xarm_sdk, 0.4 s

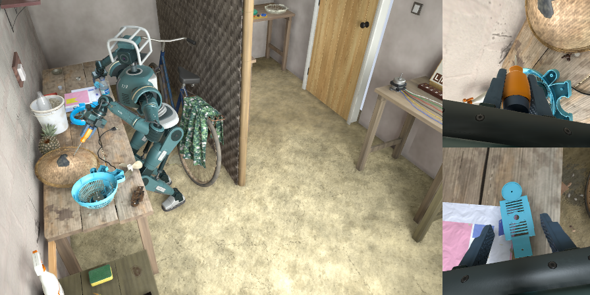R 110 -758 73, 7 -60 -80, -99 -11 0, 70. L 446 332 308, 71 12 -69, -68 -14 -72, 30. Base. Camera 605 1932 1349, -42 -67 -62, -84 53 -1
right.set_servo_cartesian([109.7, -757.7, 73.3, 179.7, -37.0, -83.3])
right.set_gripper_position(538)
left.set_servo_cartesian([446.2, 332.1, 307.9, -133.9, -0.8, -79.5])
left.set_gripper_position(233)
base.move(0.0, 0.0, 0.0)

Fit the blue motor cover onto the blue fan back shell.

right.set_servo_cartesian([113.8, -787.7, 86.8, 179.9, -20.1, -83.9])
left.set_servo_cartesian([445.9, 332.3, 308.3, -133.9, -0.8, -79.5])
left.set_gripper_position(0)
base.move(0.1, 0.3, 0.0)
